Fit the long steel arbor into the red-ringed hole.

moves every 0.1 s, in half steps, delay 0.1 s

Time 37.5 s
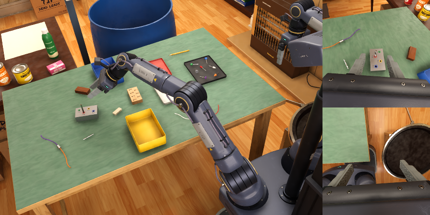C543 R621708539500600500589500545110e666667477 L405713509421562499499500600050e509682457

hold
hold
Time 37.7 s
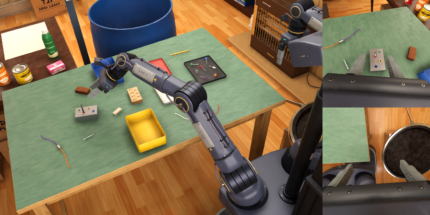C543 R621708539500600500589500545110e666667477 L405713509421562499499500600050e509682457

hold
hold
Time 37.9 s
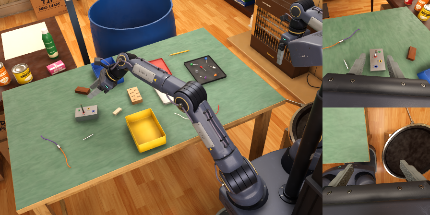C543 R621708539500600500589500545110e666667477 L405713509421562499499500600050e509682457

hold
hold
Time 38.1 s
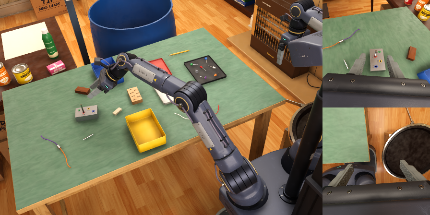C543 R621708539500600500589500545110e666667477 L405713509421562499499500600050e509682457

done
